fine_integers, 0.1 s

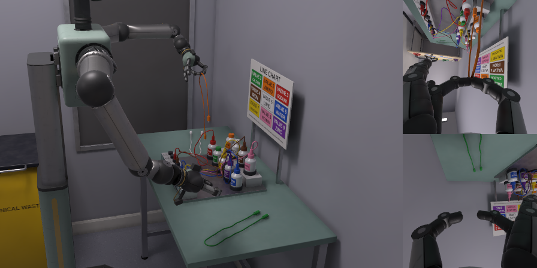R 421 -503 229, 86 20 -47, -23 97 -1, 24, tips 0 -22 129, 23 99 132, 0 20 131, -23 102 129. L 632 322 398, 21 -84 -50, 97 25 0, 0, tips 0 10 130, 23 -78 145, 0 -3 131, -23 -78 145. Base. Camera -68 -1764 993, 30 87 -39, 95 -31 3
42053,-50307,22913,-2483,20490,1362,2390,0,-2159,12874,2303,9915,13222,0,2001,13090,-2303,10238,12931,63219,32163,39833,13470,17317,-7779,0,0,994,12982,2303,-7775,14495,0,-340,13062,-2303,-7787,14522,0,0,0

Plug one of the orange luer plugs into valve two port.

42262,-50460,22758,-2469,20495,1384,2380,0,-2140,12866,2303,10333,12824,0,2010,13082,-2303,10151,12964,63431,31922,39635,13487,17290,-7807,26,0,-805,11577,2303,-7824,14476,0,2107,10921,-2303,-7797,14506,4,-3,1
